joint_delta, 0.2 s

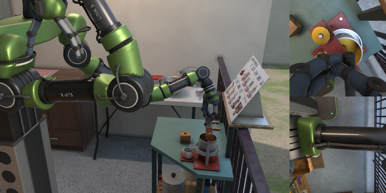R joints 6 90 121 4 108 -3, 237 -244 1569, 0 0 -100, 100 0 0, 126, tips 0 -75 146, 12 74 147, -12 74 147. L joints 26 43 67 36 -90 121, 694 453 1051, 0 0 -100, 78 -63 0, 0, tips 0 -2 141, 12 -2 145, -12 -3 146. Torso joints 699. Base. Camera 631 -930 1762, -19 90 -40, 98 20 -1

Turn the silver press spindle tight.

R502503502501495498500 L501466567500472520500t500493496i500510495m500511495 B500500500
